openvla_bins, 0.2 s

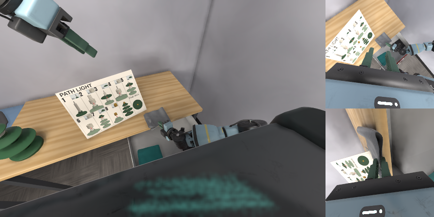R -18 104 732, -53 -30 79, 16 88 44, 10. L -206 -157 291, 28 18 94, 87 38 -32, 35. Base. Head -17 49. Camera 1433, 0 -66 -75

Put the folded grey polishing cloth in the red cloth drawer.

128 128 128 128 128 128 0 128 128 128 128 128 128 80 128 128 128 128 128
